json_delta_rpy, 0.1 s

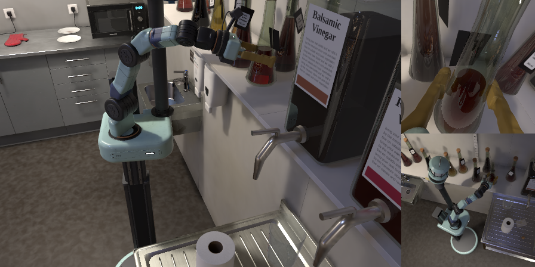R 241 428 1554, 8 95 -29, 100 -8 0, 56. Camera 1060 128 1885, -81 12 -57, 14 99 1

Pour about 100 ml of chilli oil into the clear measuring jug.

{"arm": {"position": {"x": 6.0, "y": -11.2, "z": 5.9}, "rotation": {"roll": 0.0, "pitch": -0.1, "yaw": -0.9}, "grip": 0.46}}
